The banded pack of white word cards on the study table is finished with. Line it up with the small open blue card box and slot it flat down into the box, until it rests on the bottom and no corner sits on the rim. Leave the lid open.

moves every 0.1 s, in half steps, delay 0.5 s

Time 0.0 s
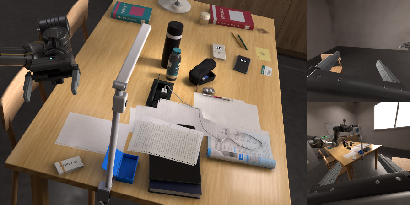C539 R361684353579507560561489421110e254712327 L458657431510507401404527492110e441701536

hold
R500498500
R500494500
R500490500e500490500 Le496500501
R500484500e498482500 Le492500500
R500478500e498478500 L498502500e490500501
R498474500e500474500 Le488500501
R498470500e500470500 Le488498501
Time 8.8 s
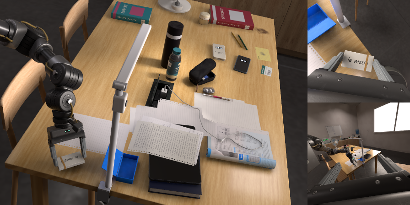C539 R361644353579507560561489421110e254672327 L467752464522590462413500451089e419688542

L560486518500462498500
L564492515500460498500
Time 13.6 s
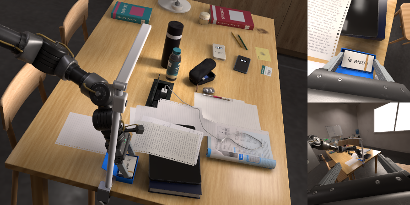C539 R361644353579507560561489421110e254672327 L517757465543590494485500401089e441685512

L499464521
L498454540
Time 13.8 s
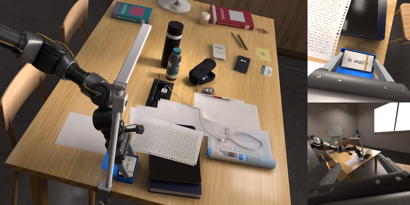C539 R361644353579507560561489421110e254672327 L517757465543590493485500401096e441685512

L496454557500500500515
L495466567
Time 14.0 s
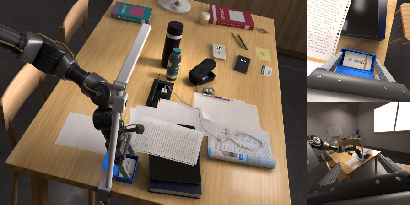C539 R361644353579507560561489421110e254672327 L517757466543590493485500401095e441685513

L497482563
L498490548
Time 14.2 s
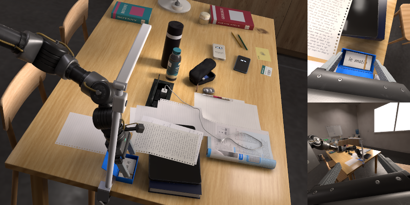C539 R361644353579507560561489421110e254672327 L517754466543590493485500401095e441684514

L499494529
L499498513
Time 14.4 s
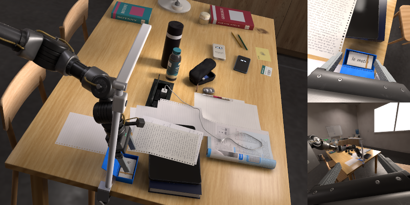C539 R361644353579507560561489421110e254672327 L517748473543590493485500401095e441680520

hold
hold
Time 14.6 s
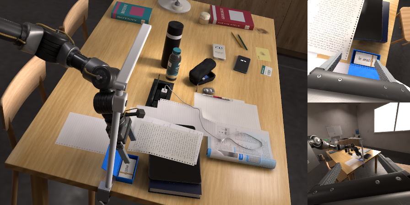C539 R361644353579507560561489421110e254672327 L517746479543590493485500401110e440677525

hold
hold
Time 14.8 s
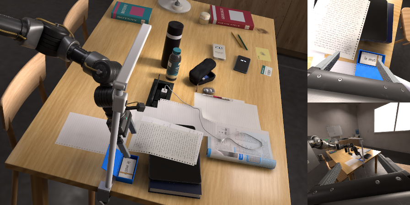C539 R361644353579507560561489421110e254672327 L516746482543590493485500401110e439676527

hold
hold
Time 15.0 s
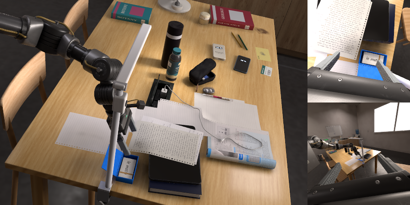C539 R361644353579507560561489421110e254672327 L516746483543590493485500401110e439675528

hold
hold
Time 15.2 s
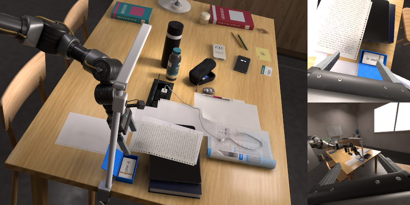C539 R361644353579507560561489421110e254672327 L517746483543590493485500401110e439675528

hold
hold
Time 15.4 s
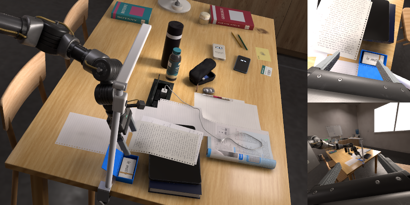C539 R361644353579507560561489421110e254672327 L517746483543590493485500401110e439675528

hold
hold
